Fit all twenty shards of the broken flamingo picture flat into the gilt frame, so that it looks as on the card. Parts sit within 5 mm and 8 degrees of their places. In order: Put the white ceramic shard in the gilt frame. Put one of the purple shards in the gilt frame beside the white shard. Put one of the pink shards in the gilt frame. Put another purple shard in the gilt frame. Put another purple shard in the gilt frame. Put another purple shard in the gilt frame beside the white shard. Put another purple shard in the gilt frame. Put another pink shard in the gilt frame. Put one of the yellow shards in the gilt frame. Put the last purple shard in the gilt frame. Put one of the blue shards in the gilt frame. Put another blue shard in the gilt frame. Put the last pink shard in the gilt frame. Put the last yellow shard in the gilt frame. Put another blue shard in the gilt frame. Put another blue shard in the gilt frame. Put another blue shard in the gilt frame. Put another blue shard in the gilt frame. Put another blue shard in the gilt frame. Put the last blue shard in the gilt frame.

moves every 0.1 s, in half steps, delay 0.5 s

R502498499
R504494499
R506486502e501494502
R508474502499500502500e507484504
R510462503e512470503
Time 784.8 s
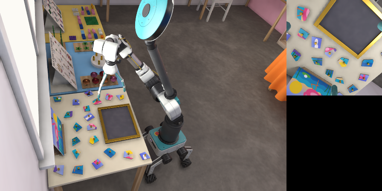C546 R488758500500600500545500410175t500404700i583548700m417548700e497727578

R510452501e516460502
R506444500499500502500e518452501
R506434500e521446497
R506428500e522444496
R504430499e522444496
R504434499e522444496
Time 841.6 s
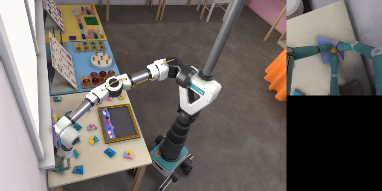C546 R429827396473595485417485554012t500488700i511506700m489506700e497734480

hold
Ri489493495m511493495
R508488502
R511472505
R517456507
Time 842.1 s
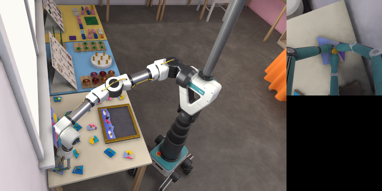C546 R429827396473595485417485554009t500490700i509505700m491506700e497734479

R521446508
R531444508500504500500t500505498i493496497m507495497
R547448509500506500500e484454529
R570458511501514498500m508495497e485454531
R593474517501524498500t500506498
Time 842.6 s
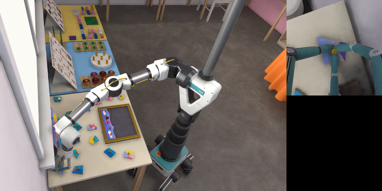C546 R430826396473595485417485554008t500490699i509505699m491506699e497733480

R610488523501534498500
R616496529502544499500
R617496534501550498500t500507498i492496497m509494496
R616496540501558496500i491495497m510493496
R610496544501566496500t500508497i490495496m511493495
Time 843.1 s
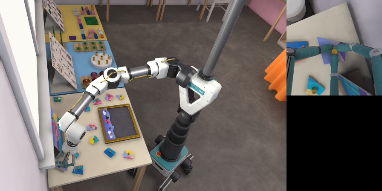C546 R436817397472595485419485557008t500490699i509505699m490506700e493724487

R606496552501572496500
R603496557501578496500
R602496561501582496500i490495496m511493496
R596496567501588496500
R590496572501592496500e498496508
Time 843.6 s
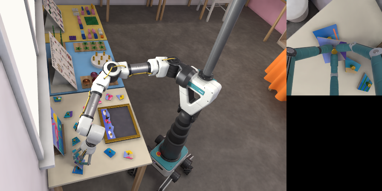C546 R461816404470595495443486581008t500490699i509505699m490505699e491716492

R582498578501598496500
R576498585499602496500
R571498590499608498500
R566498594499612498500
R560496599499616498500
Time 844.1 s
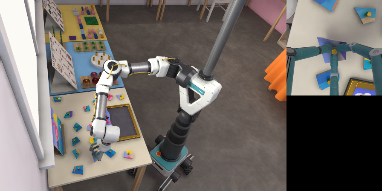C546 R482815417474596511494487599008t500491699i509505699m490506700e491714492

R555496604497620497500e482510599
R549496609496624499500e484508612
R544498611498628499500e489508634
R538498604498622499500e496510631
R530496589498606499500
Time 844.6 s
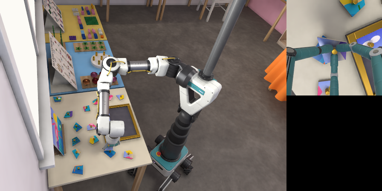C546 R496816433487597523556488582008t500491699i509505699m490506700e489714499

R521502568500580500500
R515508545500554500500
R510520525500532500500
R505528512
R505526503
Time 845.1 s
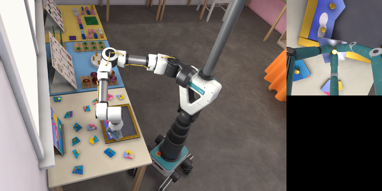C546 R508816457510597520599489503008t500491699i508505699m490506700e486716522

R504518501
R502506499
hold
hold
hold
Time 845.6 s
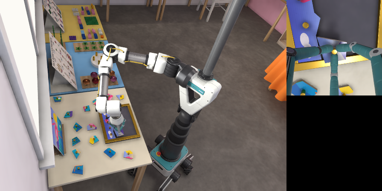C546 R510818464516598515595489471008t500491699i508505699m490506700e487718536

hold
hold
R502498499t500507498m512493495
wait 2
R503498503488508507500
R504500507478514511500
R506504510478514511500
R504508507486508507500
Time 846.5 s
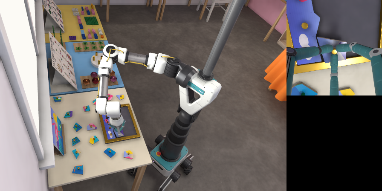C546 R511821464516597516595489471008t500491699i509505699m490506700e487719535

R503514503
R502518499
R501514498
R499508496
R497502495
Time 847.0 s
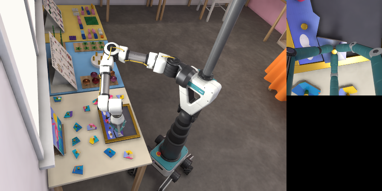C546 R510821464513599508594491468008t500490699i509505699m491506699e488719542

Rt500505498i493497497m509494496
Rt500502499i497499499m503498499
R502496501t500499500i501500500m499500500
Rt500499500i501501500m499501500
Rt500498500i502501500m498501500
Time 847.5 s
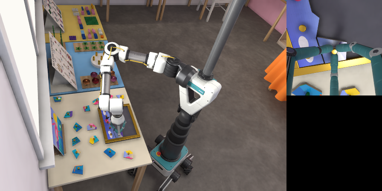C546 R510825464511599504594491466008t500490699i509505699m491506699e489720543

Rt500497500i502501500m498501500
Rt500498500
Rt500498500
hold
R502488499t500496500i503502500m498501500
R501472498
R494462498m498501500
R487464503499496502500
R469474508499490502500
R445484512499480504500
